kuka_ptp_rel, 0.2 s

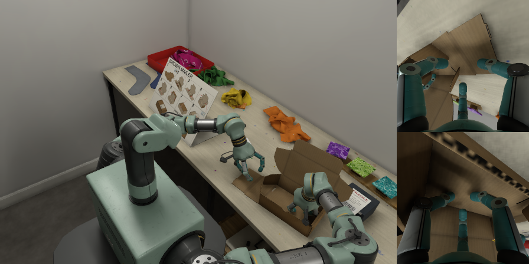R joints 89 28 -104 85 -116 66 123, 626 -107 23, 27 21 -94, -17 97 16, 36, tips 0 -26 147, 22 12 147, -23 13 146. L joints 65 37 -63 92 -122 87 121, 573 114 50, 13 -49 -86, -13 85 -51, 60, tips 0 38 140, 33 -19 140, -33 -19 140. Torso joints 330. Base. Camera -149 -433 984, 48 61 -63, 80 -60 3

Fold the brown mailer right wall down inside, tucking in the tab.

R: PTP_REL {A1 0.05, A2 -0.01, A3 -0.02, A4 0.14, A5 -0.11, A6 0.05, A7 0.16}
R: GRIP(38.6)
R: SET_thumb({thumb_x 0.0, thumb_y 8.6, thumb_z -5.2})
R: SET_index({index_x -2.2, index_y 4.3, index_z -3.3})
L: PTP_REL {A1 0.39, A2 -3.11, A3 -0.68, A4 -1.26, A5 -1.47, A6 -0.33, A7 1.93}
L: GRIP(60.7)
